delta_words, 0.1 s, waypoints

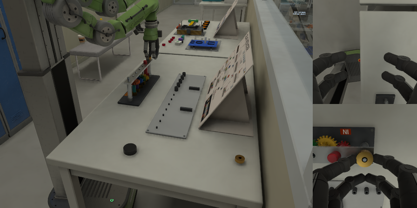R -32 423 1243, 0 100 1, 26 -1 97, 22, tips 18 -19 146, 18 19 146, -18 7 142, -18 -7 142. L -67 374 1574, 0 100 0, 95 0 -30, 59, tips 18 38 138, 18 -37 138, -18 -38 138, -18 38 138. Base. Camera 544, -1 49 87, 100 3 0

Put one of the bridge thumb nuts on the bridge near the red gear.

R left 6 near 11 cw 39 close 15t500507498i500489497m500498499r500502499 L up 1 near 1 open 1t500501500i500500500m500500500r500500500 B500500500
